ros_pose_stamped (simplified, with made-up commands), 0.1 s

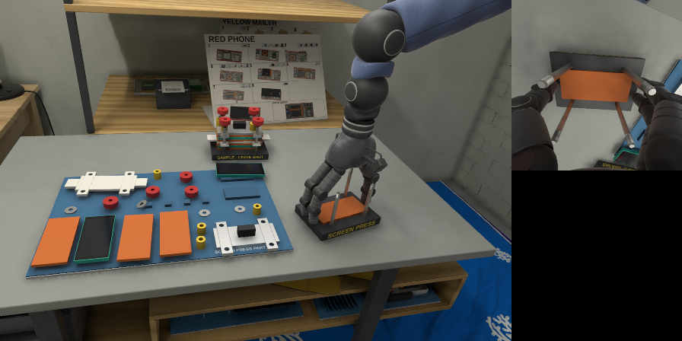R 570 -280 43, 0 0 -100, 18 98 0, 135, tips 0 -80 177, 15 78 178, -15 78 178. Base. Camera 170 296 522, 66 -54 -52, -60 -80 7
pose: {position: {x: 0.5700, y: -0.2801, z: 0.0428}, orientation: {x: 0.089, y: 0.996, z: -0.001, w: 0.002}}
gripper: {position: 0.1347}
thumb: {thumb_x: 0.0000, thumb_y: -0.0796, thumb_z: 0.1765}
index: {index_x: 0.0152, index_y: 0.0775, index_z: 0.1781}
middle: {middle_x: -0.0152, middle_y: 0.0776, middle_z: 0.1784}
base: {forward: 0.0000, left: 0.0000, turn_left: 0.000}

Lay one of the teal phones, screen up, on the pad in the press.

pose: {position: {x: 0.5702, y: -0.2800, z: 0.0493}, orientation: {x: 0.089, y: 0.996, z: -0.001, w: 0.002}}
gripper: {position: 0.1343}
thumb: {thumb_x: 0.0000, thumb_y: -0.0796, thumb_z: 0.1766}
index: {index_x: 0.0152, index_y: 0.0772, index_z: 0.1780}
middle: {middle_x: -0.0152, middle_y: 0.0781, middle_z: 0.1783}
base: {forward: 0.0001, left: 0.0000, turn_left: 0.000}
